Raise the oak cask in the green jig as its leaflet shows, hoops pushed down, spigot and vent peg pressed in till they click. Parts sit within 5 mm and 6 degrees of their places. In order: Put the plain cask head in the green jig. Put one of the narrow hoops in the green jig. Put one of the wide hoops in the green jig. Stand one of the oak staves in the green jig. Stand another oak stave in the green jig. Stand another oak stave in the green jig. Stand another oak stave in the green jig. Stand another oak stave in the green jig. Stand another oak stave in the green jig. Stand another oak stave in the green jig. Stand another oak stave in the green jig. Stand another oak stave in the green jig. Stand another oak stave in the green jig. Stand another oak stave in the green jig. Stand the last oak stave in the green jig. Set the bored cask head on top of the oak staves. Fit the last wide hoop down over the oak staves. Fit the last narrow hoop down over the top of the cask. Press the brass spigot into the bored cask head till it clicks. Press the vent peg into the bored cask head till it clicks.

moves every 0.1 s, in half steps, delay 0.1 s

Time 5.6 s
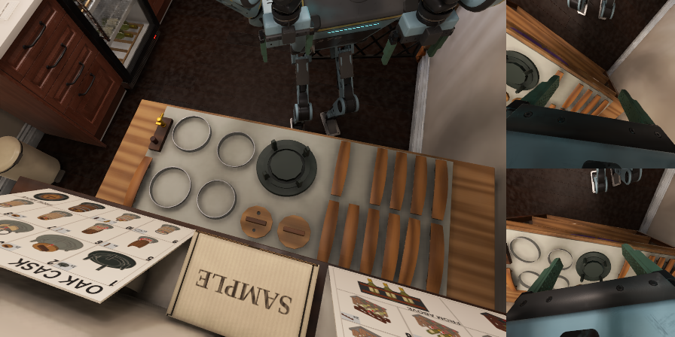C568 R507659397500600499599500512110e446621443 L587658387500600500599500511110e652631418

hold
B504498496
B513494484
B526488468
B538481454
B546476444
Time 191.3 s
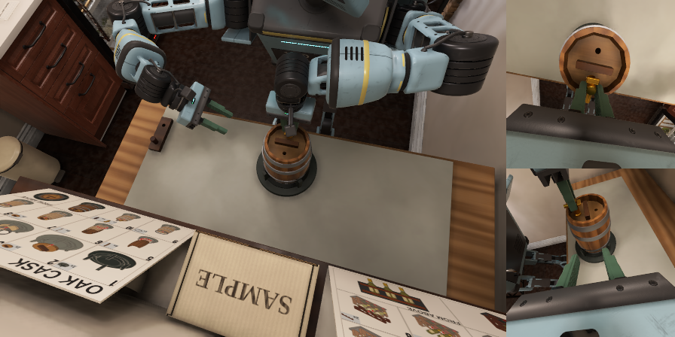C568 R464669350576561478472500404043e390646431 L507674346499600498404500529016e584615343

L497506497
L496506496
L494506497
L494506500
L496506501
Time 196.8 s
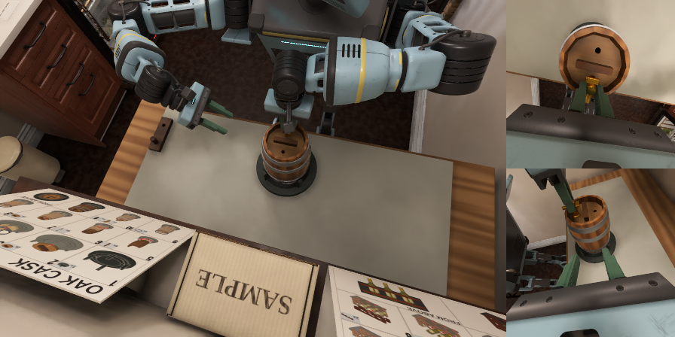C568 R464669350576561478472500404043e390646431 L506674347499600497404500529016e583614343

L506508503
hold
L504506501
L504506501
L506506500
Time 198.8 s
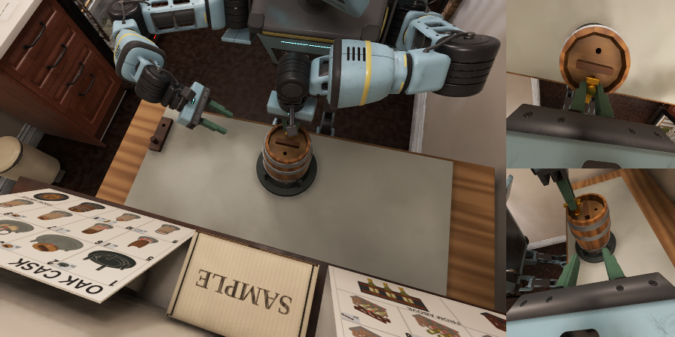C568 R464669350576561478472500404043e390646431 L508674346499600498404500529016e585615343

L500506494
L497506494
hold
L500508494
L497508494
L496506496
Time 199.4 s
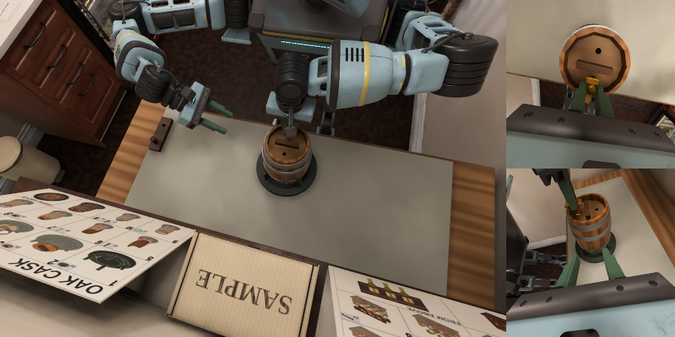C568 R464669350576561478472500404043e390646431 L507674345499600498404500529016e584615343

hold
hold
L496506496
L494506497
L494506500
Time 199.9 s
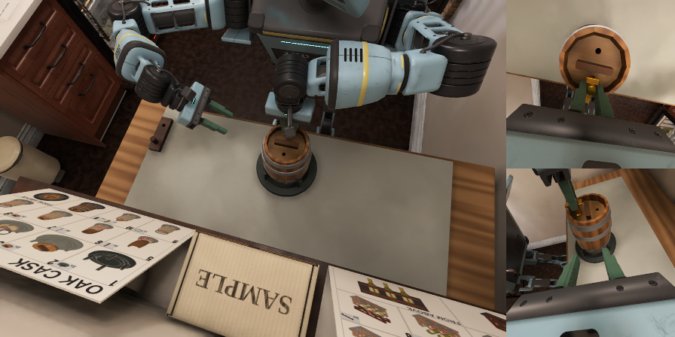C568 R464669350576561478472499404043e390646431 L506674345500600498404500529016e583615343

hold
L496508501
L496506501
L496506501
L496506501
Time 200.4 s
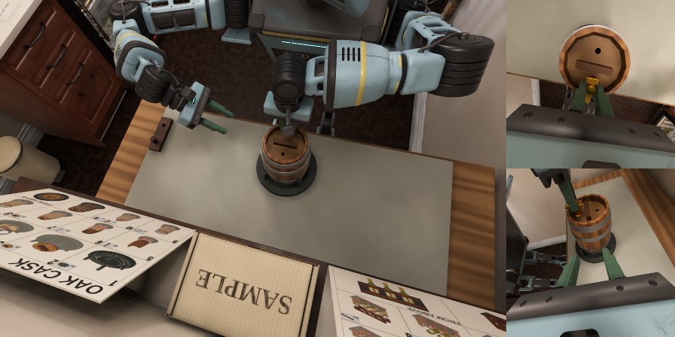C568 R464669350576561478472500404043e390646431 L506674345500600498404500529016e583615343

L496506504
hold
L497506503
L497506503
L499506504
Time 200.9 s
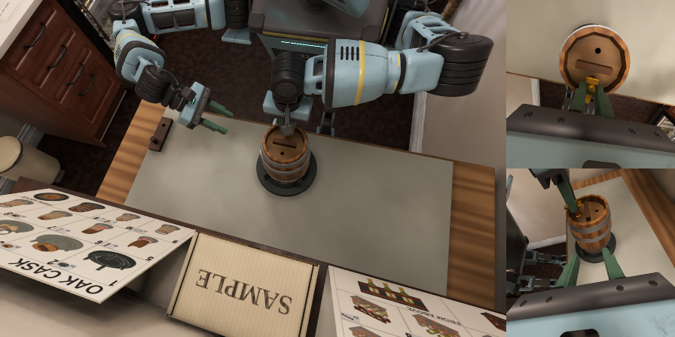C568 R464669350576561478472500404043e390646431 L505674346500600498404500529016e582615343

L499506504
L499506504
L500506506
hold
L499506504
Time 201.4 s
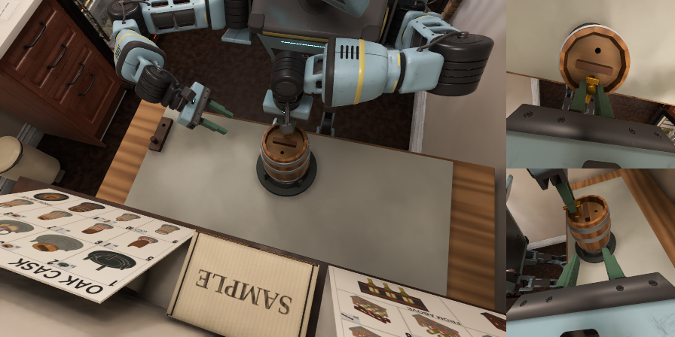C568 R464669350576561478472500404043e390646431 L506674347500600497404500529016e582615343

L501506504
hold
L501506504
L501506504
L504506504
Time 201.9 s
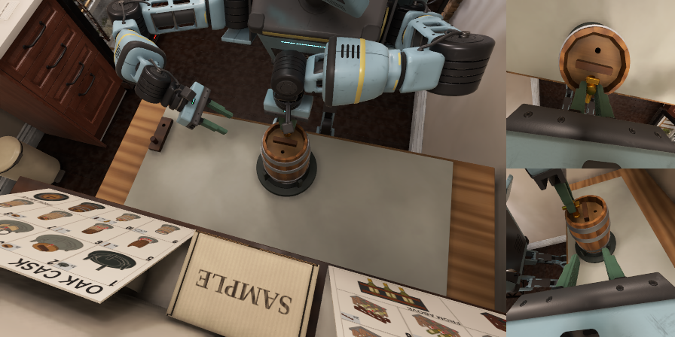C568 R464669350576561478472500404043e390646431 L506674347500600497404500529016e583615343

hold
hold
L503508503
L504506504
L504506501
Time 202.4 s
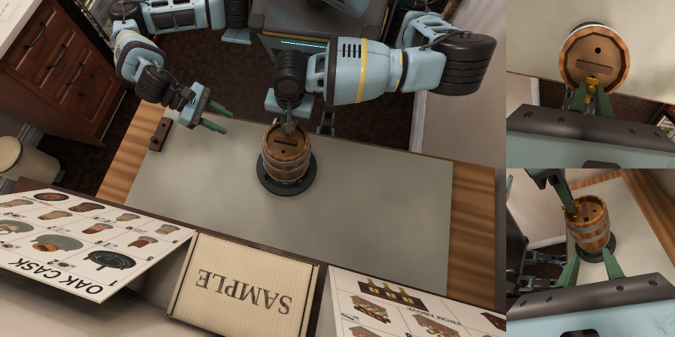C568 R464669350576561478472500404043e390646431 L506674348499600497404500529016e583615343

L504506501
L504508501
L504508501
L506506500
L506506500
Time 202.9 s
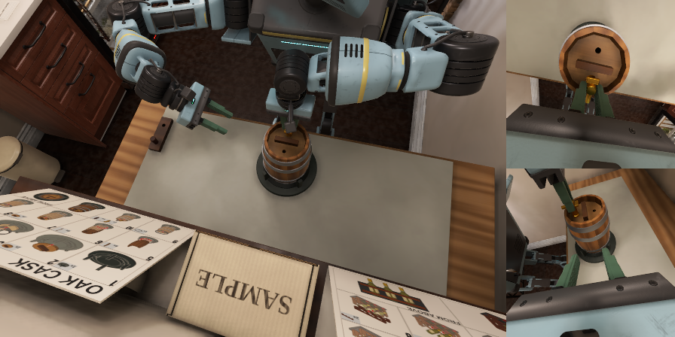C568 R464669350576561478472500404043e390646431 L507674348499600497404500529016e584615343

L506508500
L507508499
hold
L506506497
L506506497
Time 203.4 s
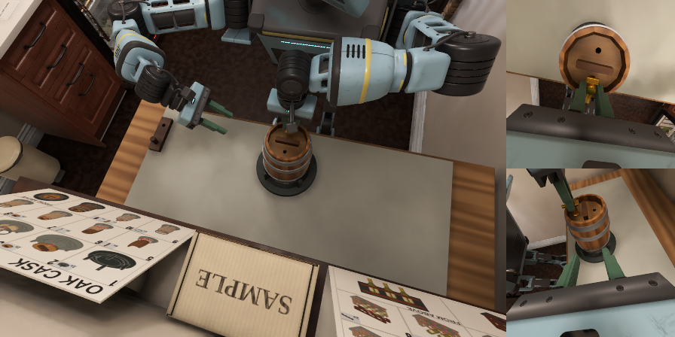C568 R464669350576561478472500404043e390646431 L508674347499600498404499529016e585615343

L504508496
L506508494
hold
L504506496
L503506494
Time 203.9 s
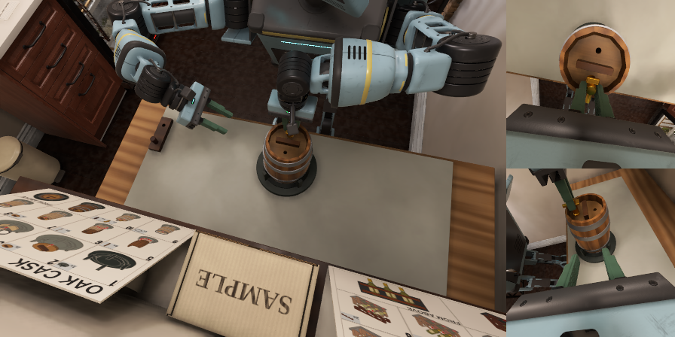C568 R464669350576561478472500404043e390646431 L508674347499600498404499529016e585615343

L501508493
hold
hold
L501506493
hold
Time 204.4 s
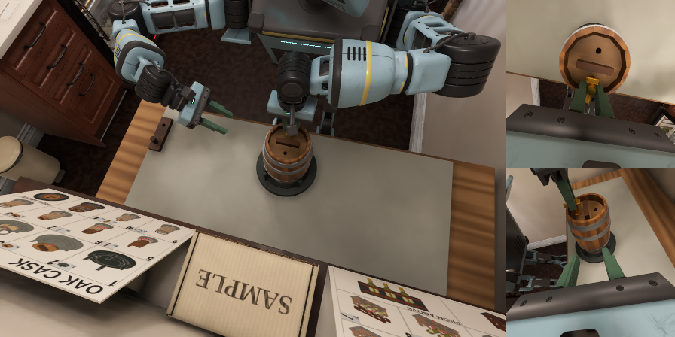C568 R464669350576561478472500404043e390646431 L508674346499600498404499529016e585615343

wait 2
L501510496
L501516496
L503520497
L503526497
L503532497
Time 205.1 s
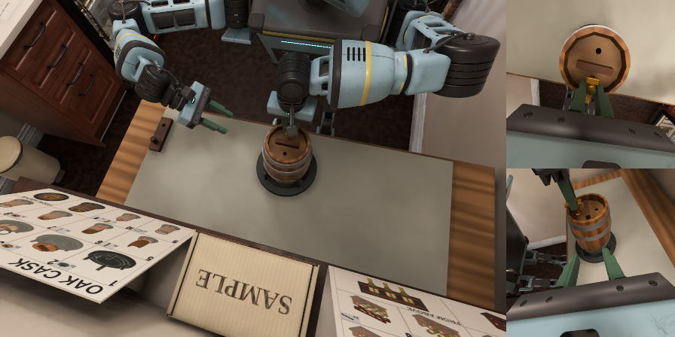C568 R464669350576561478472499404043e390646431 L508674346499600498404499529016e585615342

L504534496
L506536494
L506536494
L506536494
hold
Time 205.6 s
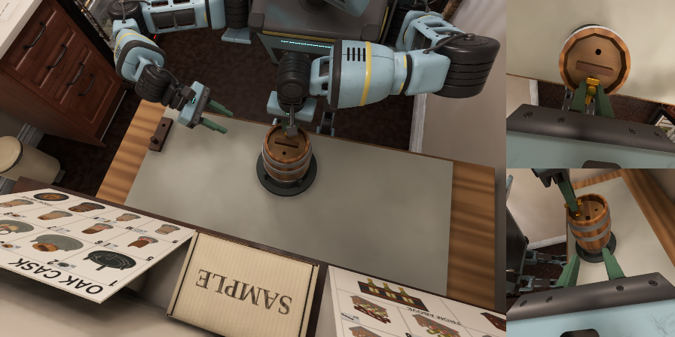C568 R464669350576561478472499404043e390646431 L507674346498600497404498529016e585616342

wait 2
L507534496
L507538496
L507540496
hold
L508538494
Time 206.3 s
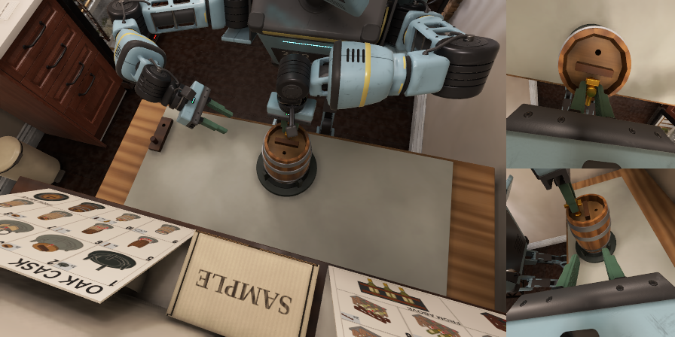C568 R464669351576561478472499404043e390646431 L507675346497600497404498529017e585616342

L508540494
L507540496
L506540494
L507540493
L507542493
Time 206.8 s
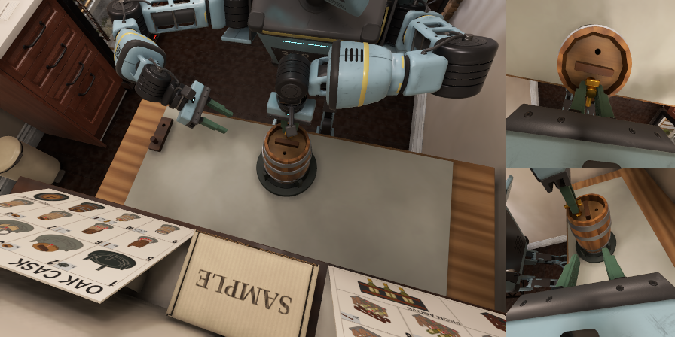C568 R464669351576561477472499404043e390646431 L507676346498600496404499529016e585616342

hold
hold
L507524493
L507508493504500496514
L506504494
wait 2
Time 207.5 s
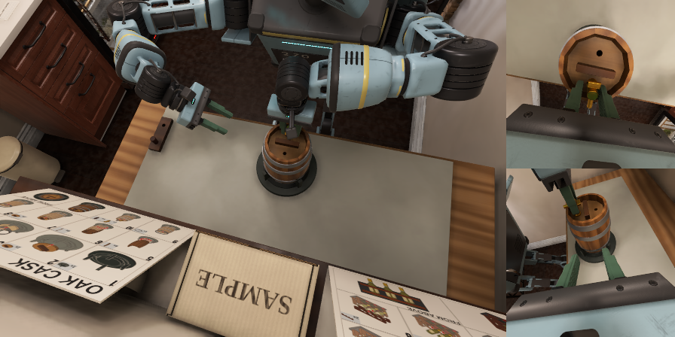C568 R464670350576561478472500404043e390646431 L508676345500600498404500529030e585617342

R497502503501502501489 L500496500
R480512503507510504500 L499480499
R458524506513522507500 L500458497500500500540
R429536512521536513500 L504432496499504501540
R408548516528548517500 L510420493497512503540
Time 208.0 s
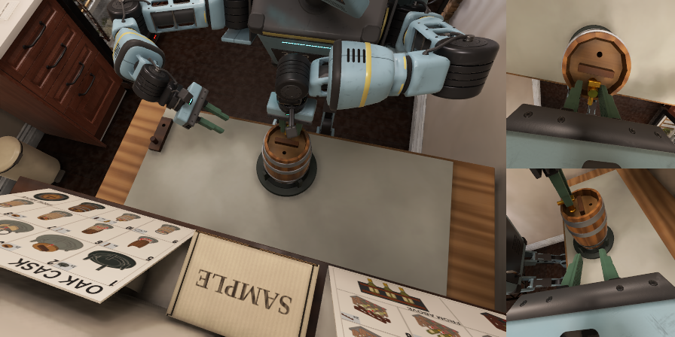C568 R457673351570566474461505408032e389647437 L508670345500600498404500529030e585614343

R394556519534554519500 L531444483492532506540
R393556521537556519500 L549480470486554509540
R390558521536558521500 L560500464486564511540
R388558522536558521500 L559504465486564514533e593532491
R386558525536558521500 L558506467487564516500
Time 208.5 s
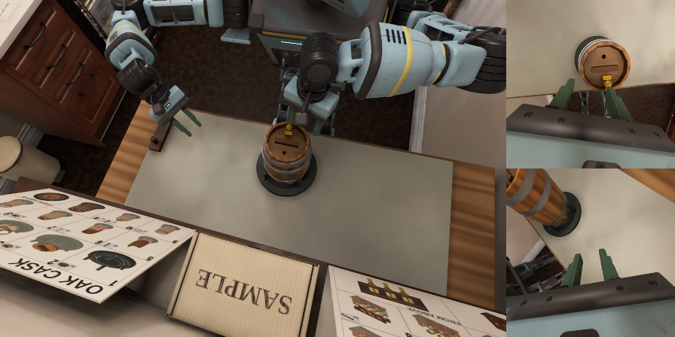C568 R431686356545584468422518440032e387651447 L517660339491599491421498561065e599615343

R387556527536558521500 L558508470489564514500
R387558527536560521500e503498500 L558514470492564517500
R390556527536558521500 L558520473493564518500
R396550526536554521500 L559530474496564521500
R407546526533548518500 L558540475497564520500
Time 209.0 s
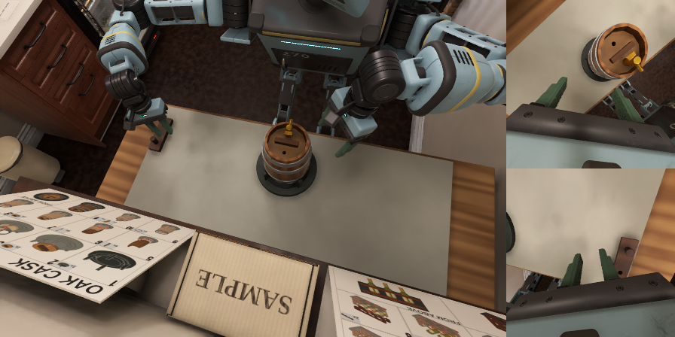C568 R400701363514598483401513496032e387652450 L533663331469595493470497595083e624630342

R428536519524538515500 L556546477499560518500
R453524513516526510500 L549544481500554517500
R476512507509512506500 L538534487502542513500
L524524493500528508500e516518510
L513512496500514506500
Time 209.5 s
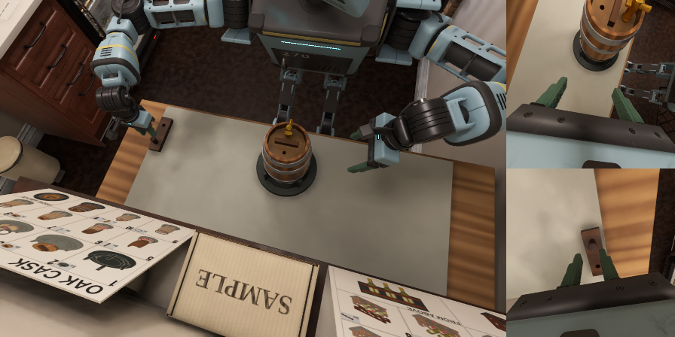C568 R384710368500600501404500528032e387652445 L548674325454588514524498597083e641648347

hold
hold
hold
hold
R500522500
R497542500499500499500
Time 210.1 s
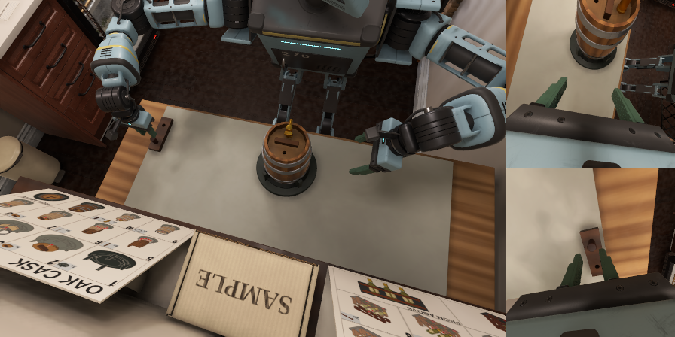C568 R384710368500600501404500528032e387652445 L549675325453587515528498596083e642648348

R496550501e499506501
R497546500e499504499
R500540500e499506499
R501534501e499506499
R500518500
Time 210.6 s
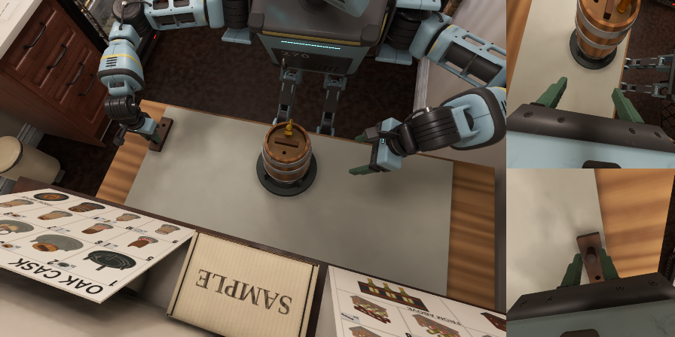C568 R383722369500600500404500528032e387654444 L549675325453587515528498596083e642648348

hold
hold
hold
R500500500500500500468
hold
hold
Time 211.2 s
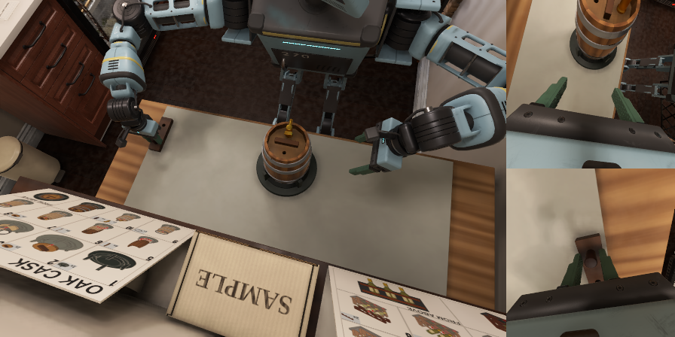C568 R383724368500600500404500528025e387654444 L549675325453587515528498596083e642648348

hold
R500490500
R501470501
R511452497
R528446491
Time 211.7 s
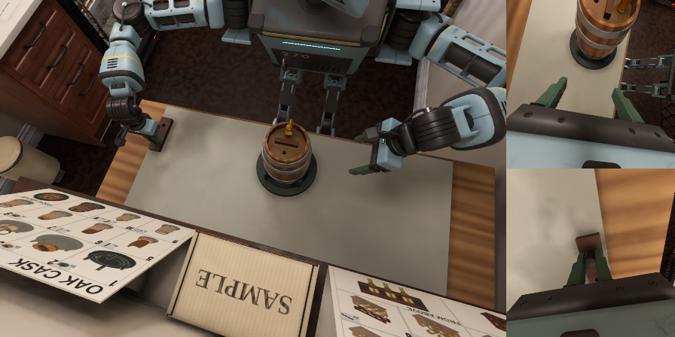C568 R383721369500600500404500528018e387654444 L549675325453587515528498596083e642648348

R554442483
R575438475501500501500
R587436471e507466465
R593436471e510460459
R593436471
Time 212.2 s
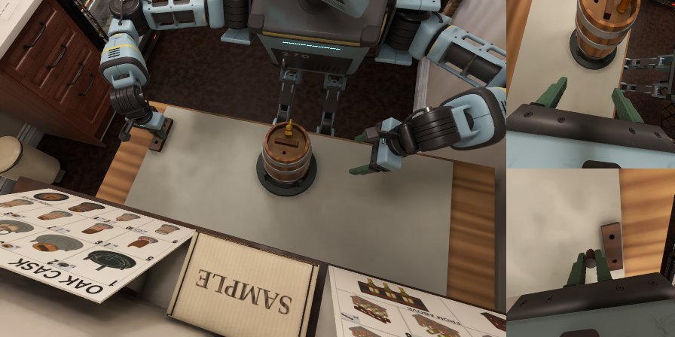C568 R399705363500600500404500528018e388648439 L549675325453587515528498596083e642648348

R593436471
R592434472
R592436472
R593436471e531450443
R594438469
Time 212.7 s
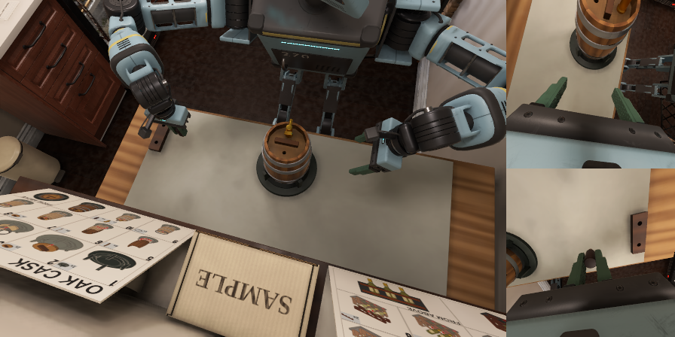C568 R424687356500600500404500528018e393638425 L549675325453587515528498596083e642648347

R596442468500502500500
R599450468
R602458468e555458436
R606466466e562458437
R609474466
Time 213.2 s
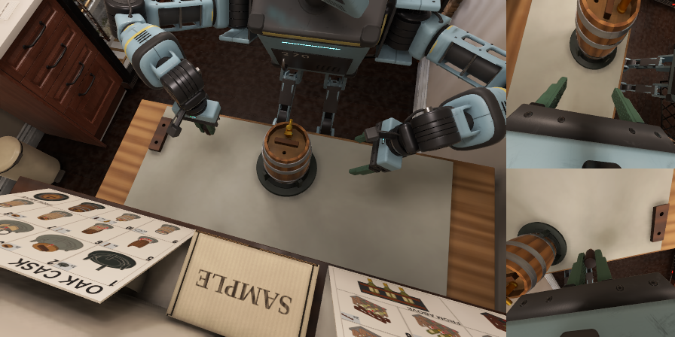C568 R454671346500600500404500528018e409623404 L549675325453587515528498596083e642648347

R610482465
R611488464
R610492465
R609496466e586482447
R603500466
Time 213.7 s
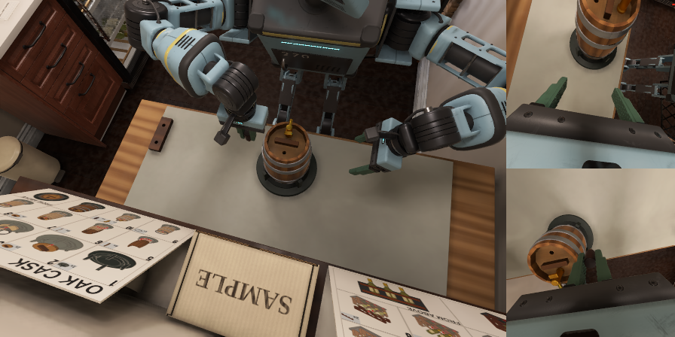C568 R485667337500600501404500528018e431617387 L549675325453587515528498596083e642648347

R586506472
R563516481
R538522487
R514528494
R503522500
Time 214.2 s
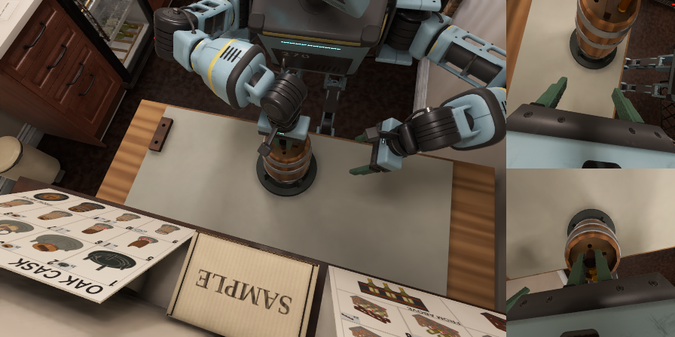C568 R502670331500600500404500528018e443618380 L549675325453587515528498596083e642648348

R500512500
hold
L500500500
hold
hold
R499506504499498501500
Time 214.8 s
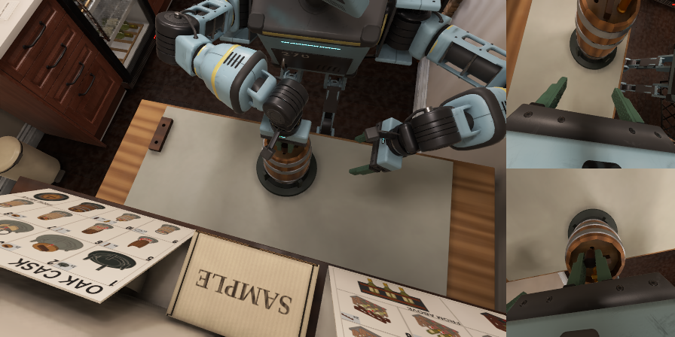C568 R503673331500600500404500528018e443619379 L549675325453587515528498596083e642648348

R499514507499496501500
R497518506
R497518503
R500516500
R500520500
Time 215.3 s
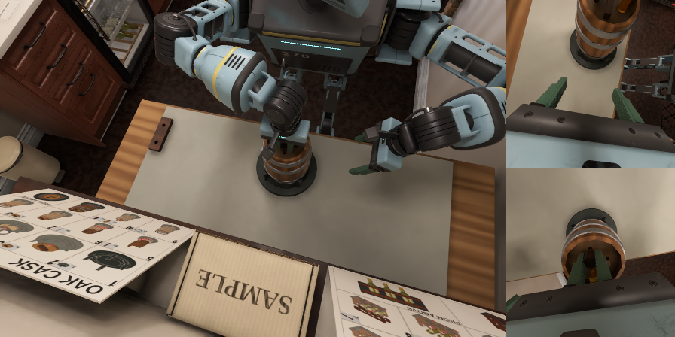C568 R502676332500600499404500527018e442620379 L549675325453587515528498596083e642648348

hold
hold
R499512499
R497502500
R499492501499500501500
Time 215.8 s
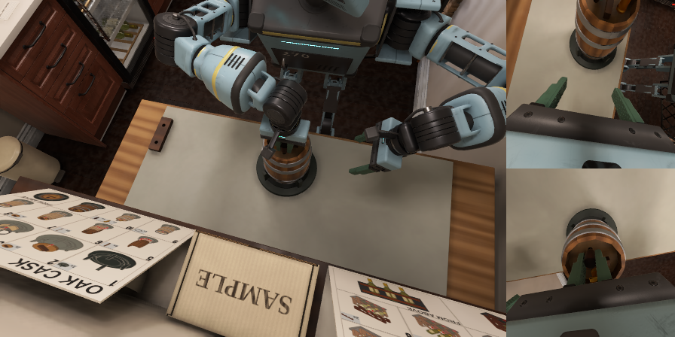C568 R502675332500600499404500527018e442620379 L549675325453587515528498596083e642648348

R499486501
R500486500
hold
hold
hold
hold
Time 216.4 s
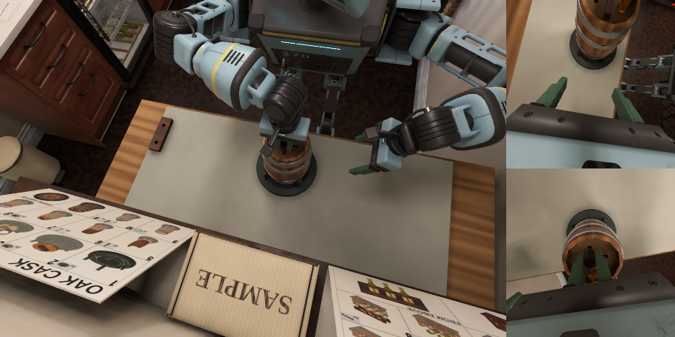C568 R502673332499600498404500527018e442619380 L549675325453587515528498596083e642648348

R501508499501502499500
R501514499503504497500
R501510499
hold
hold
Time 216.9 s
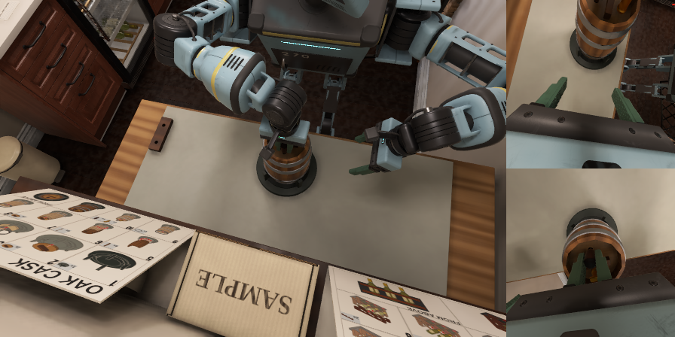C568 R502675332500600500404500528018e442620379 L549675325453587515528498596083e642648348

R500500500
R500504500
R500506500
R500508500
R500508500
R500508500
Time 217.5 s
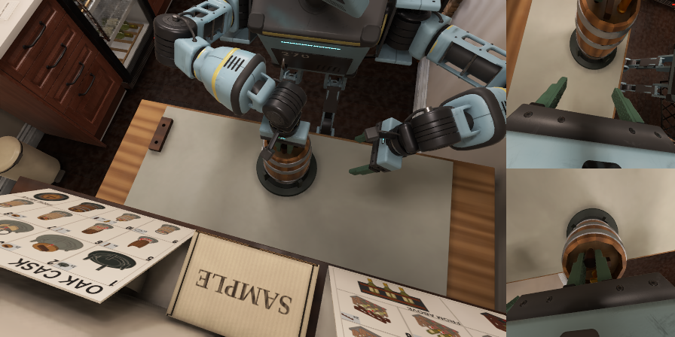C568 R502676331500600499404500529018e442621379 L549675325453587515528498596083e642648348

R500508500
hold
hold
R501506501
hold
R501506501
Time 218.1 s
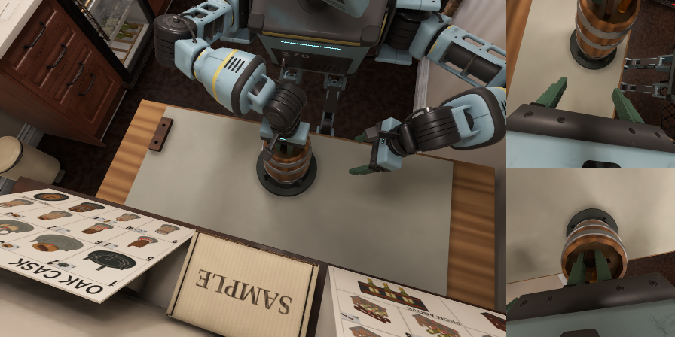C568 R502677331500600499404500529018e442621379 L549675325453587515528498596083e642648348

hold
R500506500
hold
R501508501
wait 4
R500508500
hold
hold
hold
R500510500
R500512500
R500514500
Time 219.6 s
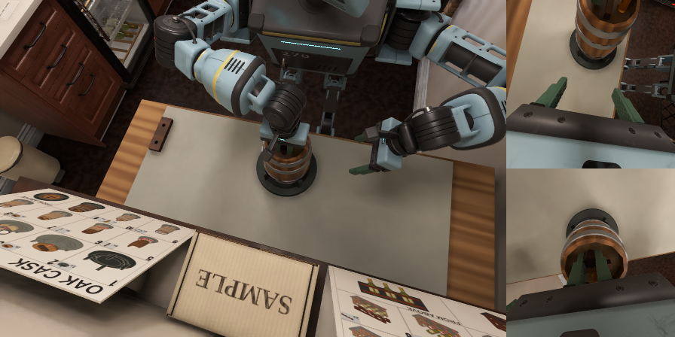C568 R502678331500600499404501529018e442621379 L549675325453587515528498596083e642648348

R501512501
hold
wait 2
R500512500
R500514500
R500514500
